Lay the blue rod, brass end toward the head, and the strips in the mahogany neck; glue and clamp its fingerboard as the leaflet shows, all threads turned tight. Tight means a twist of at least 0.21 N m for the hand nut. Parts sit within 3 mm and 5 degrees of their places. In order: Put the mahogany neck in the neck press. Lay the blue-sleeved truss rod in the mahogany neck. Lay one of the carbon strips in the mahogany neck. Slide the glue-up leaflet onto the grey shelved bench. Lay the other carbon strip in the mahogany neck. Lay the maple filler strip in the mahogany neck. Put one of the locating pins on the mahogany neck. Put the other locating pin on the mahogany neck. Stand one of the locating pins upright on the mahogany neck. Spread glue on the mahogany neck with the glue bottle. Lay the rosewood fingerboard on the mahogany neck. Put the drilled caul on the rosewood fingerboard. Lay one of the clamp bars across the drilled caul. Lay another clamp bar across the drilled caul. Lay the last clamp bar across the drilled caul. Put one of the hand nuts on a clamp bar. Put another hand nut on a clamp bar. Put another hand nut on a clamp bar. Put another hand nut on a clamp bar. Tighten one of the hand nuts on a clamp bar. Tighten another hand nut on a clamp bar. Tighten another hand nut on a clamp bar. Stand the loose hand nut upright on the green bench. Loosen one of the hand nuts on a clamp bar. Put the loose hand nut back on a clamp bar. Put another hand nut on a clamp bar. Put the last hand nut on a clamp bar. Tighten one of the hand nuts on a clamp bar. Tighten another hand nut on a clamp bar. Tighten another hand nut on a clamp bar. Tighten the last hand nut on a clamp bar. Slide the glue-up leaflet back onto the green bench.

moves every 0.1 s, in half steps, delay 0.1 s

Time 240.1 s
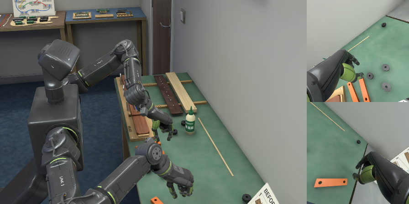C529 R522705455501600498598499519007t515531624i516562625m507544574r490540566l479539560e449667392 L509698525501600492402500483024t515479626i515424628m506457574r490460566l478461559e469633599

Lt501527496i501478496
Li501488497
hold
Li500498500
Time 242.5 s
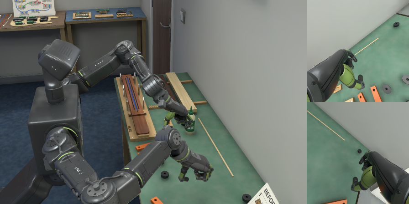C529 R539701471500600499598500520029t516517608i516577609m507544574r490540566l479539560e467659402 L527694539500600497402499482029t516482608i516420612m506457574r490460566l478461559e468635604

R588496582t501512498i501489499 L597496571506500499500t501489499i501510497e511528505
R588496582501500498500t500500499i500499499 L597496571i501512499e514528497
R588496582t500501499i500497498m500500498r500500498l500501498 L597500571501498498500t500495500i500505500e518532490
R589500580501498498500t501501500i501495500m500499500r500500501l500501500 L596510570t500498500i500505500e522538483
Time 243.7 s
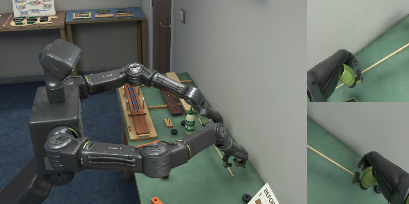C529 R580722509500600501598500521006t517531605i518562607m506543574r490540565l479539559e500664449 L568722567499600499402499481006t518469606i518438607m506457574r490460566l479461559e477661601

R497512501 L497514501
hold
hold
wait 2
R498508499 L497508501
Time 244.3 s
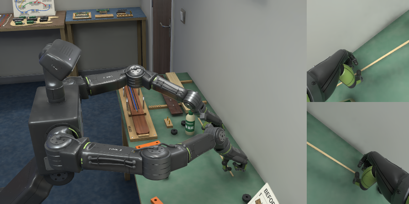C529 R580725509500600501598499521007t517531607i518563608m507543574r490540566l479539560e501667449 L568725567499600499402499481007t518469607i518437608m506457574r490460566l478461560e478663601

R497518498 L497518501e503504492
R497522498 L498522499e505506489
R498518499 L498516499e502510494
R497516501 L496518500
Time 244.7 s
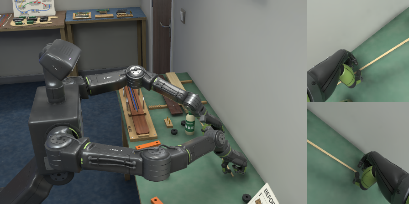C529 R580728508500600501598499521007t517531607i518563608m507543574r490540566l479539560e501668449 L568728567499600499402499481007t518469607i518437608m506457574r490460566l478461560e478664601

R496514502 L497514501
L497506501
R497500501
Li499500500
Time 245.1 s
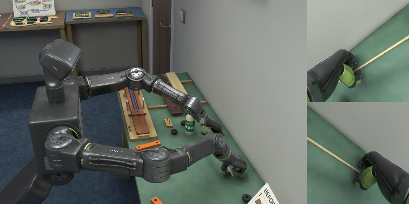C529 R580731508501600501598499521007t517531607i518563608m507543574r490540566l479539560e501670450 L568732567500600499402499481007t518469607i518437608m506457574r490460566l478461560e478666600

Rt500505500i500495501 Lt500495500i500505500
Ri500495500
Ri500495500 Li501505500
Ri500495500 Li501505500
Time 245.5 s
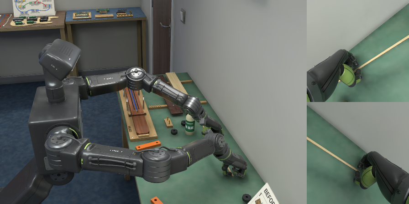C529 R580731508501600501598499521001t517535607i518559608m507543574r490540566l479539560e501670450 L568732567500600499402499481001t518465607i518441608m506457574r490460566l478461560e478666600

Rt500501500 Li501505500
Rt500501500i500495500 Lt500499499i500505500
Rt500502500i500495500 Lt500497500i500504500
Rt501500500i500499500 Li499500500
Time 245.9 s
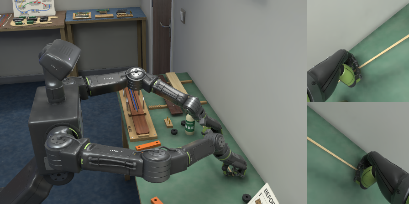C529 R580731508501600501598499521000t517537607i519554608m507543574r490540566l479539560e501670450 L568732567500600499402499481000t518464607i519446608m506457574r490460566l478461560e478666600

Rt500501499i500499499m500500499r500500499 Lt500499499i500501499l501500499
Rt501503497i501497497m500500497r500500497l500500497 Lt501498497i501504497m500500497r500500497l501500497
Ri501497498
Ri501496498m500500497r500500497 Lt500496498m500500497r500500497l500500497
Rt500504499i500496499m500500497r500500497l501500498 Li500504499m500500497r500500497l500500498
